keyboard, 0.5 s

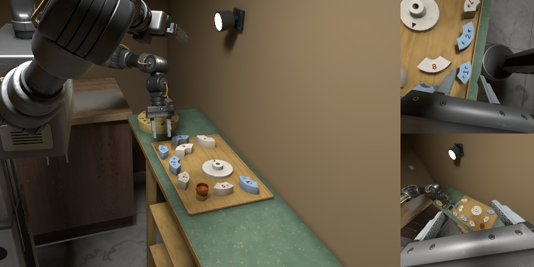R -82 213 943, 39 50 77, 91 -7 -42, 110. L -115 695 1308, 14 92 -38, -94 1 -33, 51. Base. Camera 797, 3 46 89, 100 -6 0

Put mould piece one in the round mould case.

L> f8
